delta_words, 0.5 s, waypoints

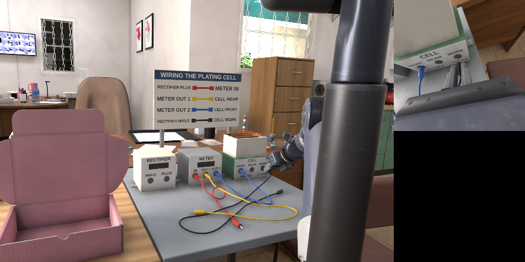R 304 347 1116, -32 64 70, 92 2 40, 12. Base. Camera 396, 1 18 98, 100 -3 0

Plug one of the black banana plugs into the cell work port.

R left 5 up 1 away 12 tipaway 0 close 12 B500500500
